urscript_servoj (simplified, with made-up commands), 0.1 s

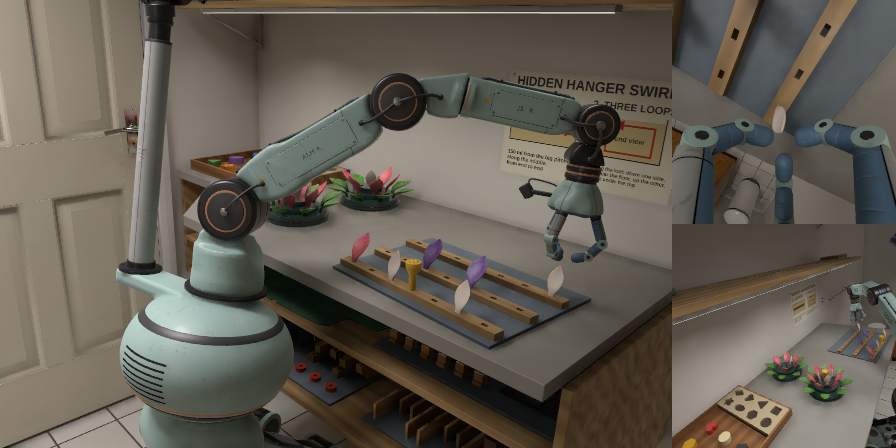R joints 63 44 51 3 85 -47, 259 -557 91, -14 4 -99, 95 -27 -15, 24, tips 0 -20 133, 17 10 132, -18 10 133. Torso joints 167. Base. Camera -830 -818 499, 77 55 -32, 59 -81 2
servoj([1.0960, 0.7757, 0.8864, 0.0591, 1.4900, -0.8250])
rq_move(211)
set_thumb([0.000, -0.020, 0.133])
set_index([0.017, 0.010, 0.132])
set_middle([-0.018, 0.010, 0.133])
set_torso([0.167])
set_base([0.000, 0.000, 0.0000])

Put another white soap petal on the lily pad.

servoj([1.0981, 0.7681, 0.9499, 0.0589, 1.4330, -0.8302])
set_base([0.000, 0.000, -0.0004])
